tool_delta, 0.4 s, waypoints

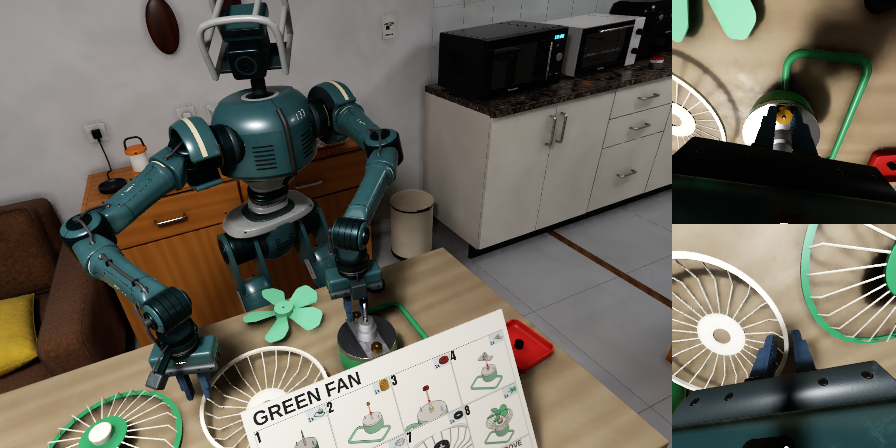R -324 684 546, 0 100 -1, -100 0 -8, 22. L -12 667 714, 0 100 0, 97 0 24, 20. Base. Camera 759, -4 52 85, 100 9 0

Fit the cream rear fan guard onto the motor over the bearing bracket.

R501501513 L501500500500500502515 B500500500
